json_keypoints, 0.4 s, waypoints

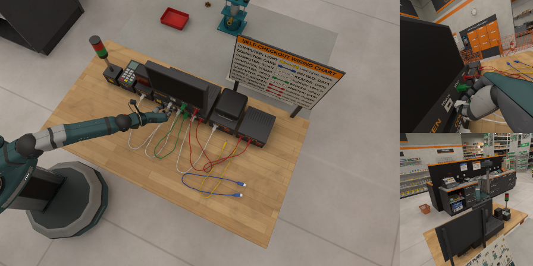R 627 683 992, 3 88 -47, 100 -3 0, 4, tips 16 34 125, 16 60 126, 7 45 63. Base. Camera 997 258 2088, -15 31 -94, 91 42 0
{"arm": {"points": [624.3, 576.5, 1047.9, 615.5, 682.9, 991.9, 639.3, 682.2, 991.9], "thumb": [16.3, 34.0, 124.5], "index": [15.6, 60.4, 126.2], "middle": [6.8, 45.1, 63.3]}, "base": [0.0, 0.0, 0.000]}

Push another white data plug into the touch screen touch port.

{"arm": {"points": [622.1, 587.6, 1052.1, 614.0, 693.2, 994.9, 634.0, 692.8, 994.8], "thumb": [16.9, 41.6, 122.4], "index": [16.8, 51.8, 123.9], "middle": [6.7, 45.1, 63.4]}, "base": [-0.1, 0.0, 0.000]}
